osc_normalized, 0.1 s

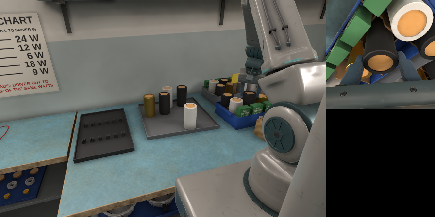R 521 -270 130, 22 -21 -95, 68 73 0, 54. Base. Camera -161 333 486, 86 -24 -45, -28 -96 -3

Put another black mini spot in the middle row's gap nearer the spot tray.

[0.002, -0.001, -0.037, 0.000, 0.000, 0.000, 0.19, 0.000, 0.000, 0.000]
